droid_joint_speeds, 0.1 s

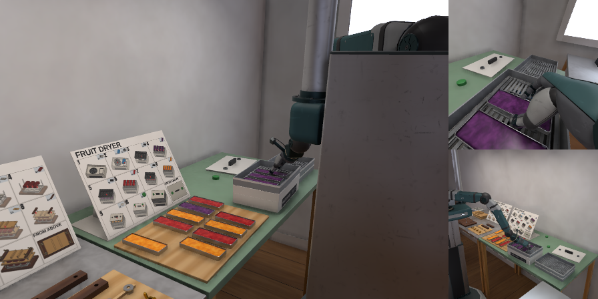R joints -51 85 70 -23 48, 464 563 103, -15 54 -83, 97 26 -1, 26, tips 15 18 124, 15 73 125, 6 45 63. Torso joints 948. Base. Camera -692 -107 548, 75 61 -26, 63 -77 2

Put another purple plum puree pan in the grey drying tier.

[0.00, 0.00, 0.00, 0.00, 0.00, 0.87, -0.010, -0.080, 0.010, -0.010, 0.080, 0.010, 0.000, 0.000, 0.000, 0.000, 0.000, 0.000, 0.00]
